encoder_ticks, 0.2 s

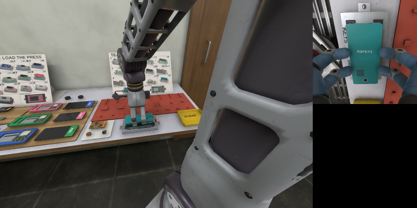R joints 8 -6 131 0 55 23, 635 -45 46, -2 0 -100, 85 -52 -2, 47, tips 18 -32 132, 18 31 130, -18 31 130, -18 -31 130. Torso joints 157. Base. Head -41 34. Camera 313 132 368, 63 -54 -56, -66 -76 0
2140,1982,3542,2050,2679,2311,47,18,-32,132,18,31,130,-18,31,130,-18,-31,130,157,0,0,2048,1582,2434

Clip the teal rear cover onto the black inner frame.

2140,1979,3555,2048,2657,2311,32,18,-28,130,18,26,129,-18,26,129,-18,-26,129,157,0,0,2048,1583,2434
